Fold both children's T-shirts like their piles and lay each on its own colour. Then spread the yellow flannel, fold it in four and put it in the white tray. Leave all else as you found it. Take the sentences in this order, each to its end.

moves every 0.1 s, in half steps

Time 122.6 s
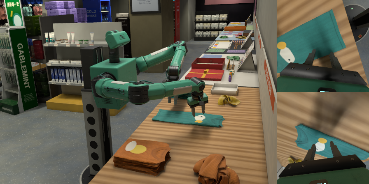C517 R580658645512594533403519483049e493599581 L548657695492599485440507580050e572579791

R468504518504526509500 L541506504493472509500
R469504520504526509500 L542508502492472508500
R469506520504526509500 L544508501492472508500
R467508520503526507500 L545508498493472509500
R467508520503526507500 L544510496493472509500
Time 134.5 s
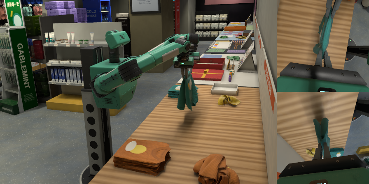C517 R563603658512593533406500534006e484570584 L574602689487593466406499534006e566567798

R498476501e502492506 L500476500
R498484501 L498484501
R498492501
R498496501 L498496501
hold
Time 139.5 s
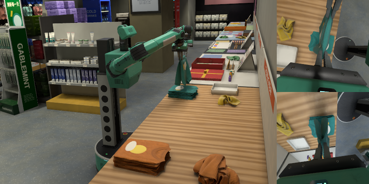C517 R573600778512593533406500534006e494569704 L585599809487593466406500534006e575565917

hold
hold
hold
hold
hold
hold
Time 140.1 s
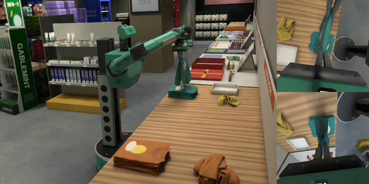C517 R573600778512594533406500534006e494569705 L585599809487593466406500534006e575565918

hold
hold
hold
hold
hold
R504498500 L506498499
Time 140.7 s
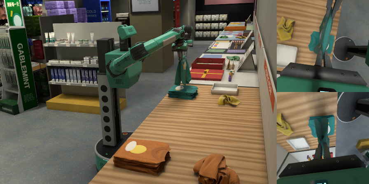C517 R573600778512594533406500534006e494569704 L585599809487593466406500534006e575565918

R514498498 L514498498
R526500495 L526500495
R535500491 L534500494
R542500491500502500500 L542500491499502498500
R544502492 L544502490
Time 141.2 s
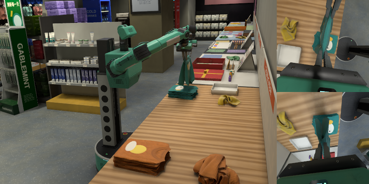C517 R583600776512594533406500534006e499570707 L594599807487593466406500535006e576567914

R542504491 L544504490
R542504491502502499500 L544504490
R539504490 L539506490500502500500
R537506489 L537506489
R535508490 L535508490e505506472
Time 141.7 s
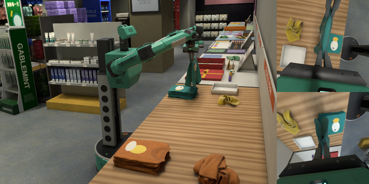C517 R594602773512593534406500535006e506572712 L606601804487593466407499536006e579570907

R533510490e523504518 L532512489
R532518489 L532518489499500498500
R530526489 L530526489
R527532491 L527530491
R523528492 L523530492
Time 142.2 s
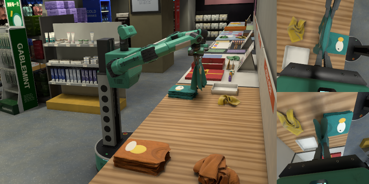C517 R603609770512593534406500535006e511575715 L614608801487593466407500536006e581573902

R515522494 L516522496
R506514498 L506514498
R496508502499502498500 L496508502499500498500
R489506505 L489506505
R483506505498500496500 L483506507498500496500
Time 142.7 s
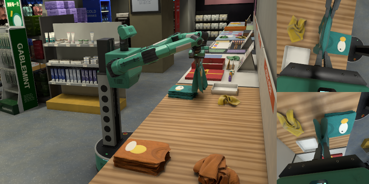C517 R603613770514593534407501536006e512577714 L615612801488593466407501536006e582575902

R477508508 L477506508498500496500
R470508511498500494500 L470508511498500494500
R464508513497500493500 L464510513498500494500
R460508513496500491500 L461508515496500491500
R457506516497500488500 L457506516495500489500
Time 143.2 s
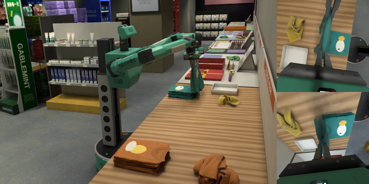C517 R595616773520593531407508536006e506577709 L606615804494593463407508536006e581575910

R456504514497500488500e469492478 L455504517495500487500
R456504514495500489500 L457504516496500486500
R457504516495500487500 L457504516496500486500e487488531
R457506516495498487500 L457506516495500489500e486488530
R456510514495498489500 L457508516495500489500
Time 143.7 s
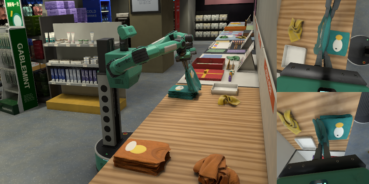C517 R583618777531591527408521535006e496575703 L595617808505591459408521535006e577572921

R459512515497500488500 L458512514495502487500
R461516515496500486500 L461516515495502487500
R461518515495500487500 L461518515495500487500
R460520513495500487500 L462520514496500486500
R462522514495500487500 L462520514497500488500
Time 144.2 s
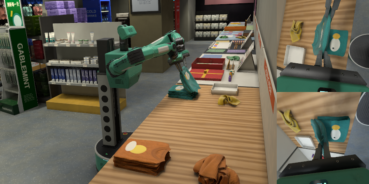C517 R573623781542588523412533534006e489575698 L585622811516588455412533534006e575571928

R463522511495500489500e483498492 L464522513495500489500
R466524512498500490500e486500493 L466526512495500489500
R469526513498500490500e491504493 L468526511496500491500
R470528511496500491500 L470526511496500491500
R475524508496500491500 L477522508496500491500
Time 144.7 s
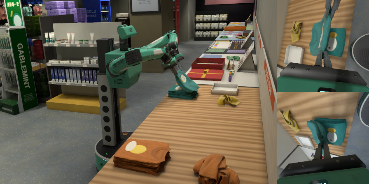C517 R565630784550584520416542533006e485575696 L577629814524584452416543532006e573571932

R481518506497500493500 L482518508499500492500
R486514504498500494500 L485514506
R491510504 L488510503498500496500
R494504502499500498500
L496500502
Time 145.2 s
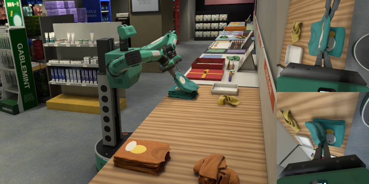C517 R562633785553583519417546532006e485576696 L574632815527583451417546532006e573572933

hold
hold
hold
R494502502 L496504502e498494501
R491508504499500498500 L492510506499500498500e498498501
R487516505498500496500 L488516507498500496500
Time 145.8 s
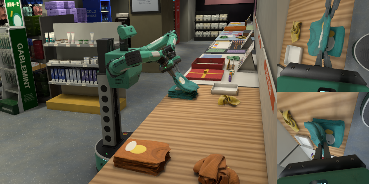C517 R561635785554582518418547532006e485577696 L573634816528582451418547532006e573572933

R484522509498500494500 L484522509498500496500
R482528510498500494500 L482526508498500494500
R482530508498500494500e509510501 L482530508498500494500
R483532507498500494500e509510501 L483532507498500494500
R483532507498500494500 L483532507499500494500
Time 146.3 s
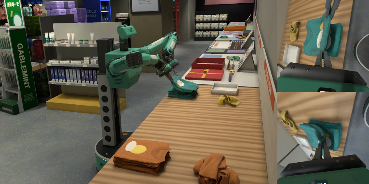C517 R557643787558580517420551531006e487579695 L569642818532580449420551530006e575575933

R485532506498500494500 L483532507500500496500
R487532505 L485532506498500496500
R489532505498500496500 L487532505498500496500
R487534505498500496500 L489534505498500494500e511520491
R488532503498500496500 L490532502
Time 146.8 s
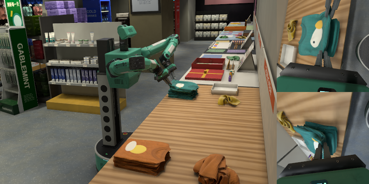C517 R554652788560578515422555530006e490585695 L566652819535578448422555530006e578581931

R490530502498500496500 L490530502498500496500
R494522502498500496500 L493522503
R496514502 L495514504499500498500
Re503502501
hold
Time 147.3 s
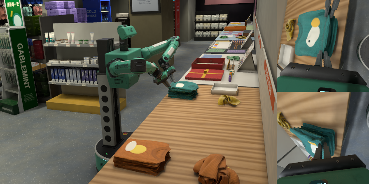C517 R553657788562577515423556530006e492590695 L565656820536577447423556530006e579585929

R498498501
L498500501
hold
R498500501499500498522 L498500501500500500522
hold
R498498501500500500500
hold
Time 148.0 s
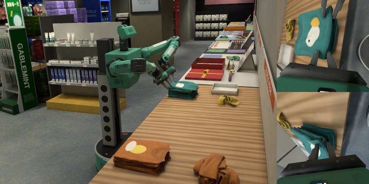C517 R553657788562577515423557529028e493590695 L565656820536577447423556530028e579585929

hold
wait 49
R494496501501500502500 L494496502501500502500
R487494501502498506500 L490492507502500506500
R479488502504498509500 L482486510504498509500
R475484502505498513500 L479482513505498511500
